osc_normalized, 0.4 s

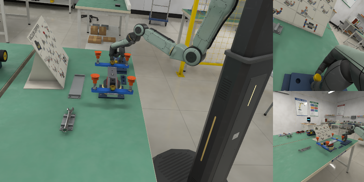R 574 253 847, 4 3 -100, 84 54 5, 7, tips 19 37 149, 21 75 150, 8 52 90, -14 48 80. Base. Camera -626 1004 1432, 69 -54 -48, -56 -82 11

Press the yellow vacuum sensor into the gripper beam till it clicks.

[0.000, 0.001, 0.023, 0.000, 0.000, 0.000, 1.00, 0.000, 0.024, -0.006, 0.001, -0.026, -0.005, 0.000, 0.001, -0.038, 0.000, 0.000, -0.032, 0.000, 0.000, 0.000]
